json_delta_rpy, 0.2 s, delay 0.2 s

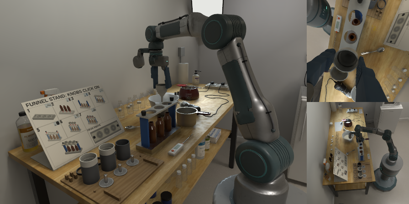R 536 -228 265, 1 0 -100, 100 -5 1, 59. Base. Camera 29 628 484, 50 -81 -29, -86 -52 -4

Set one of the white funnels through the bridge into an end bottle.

{"arm": {"position": {"x": -0.3, "y": -0.6, "z": -17.9}, "grip": 0.55}}
